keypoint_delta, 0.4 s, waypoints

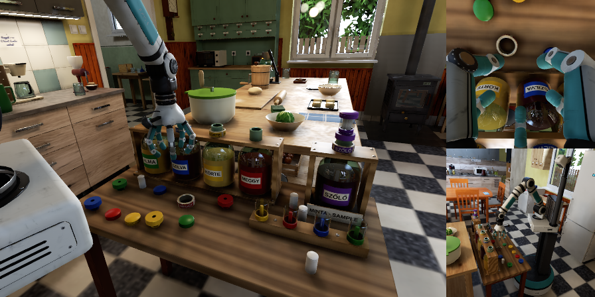R -172 301 699, 0 100 0, -24 0 97, 78, tips 0 -47 146, 45 -15 146, 28 38 146, -28 38 146, -45 -14 146. Base. Camera 491, -1 40 92, 100 3 0

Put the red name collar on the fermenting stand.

R530626472500499495502500505t500500500i500500500m500500500r500500500l500500500 B500500500
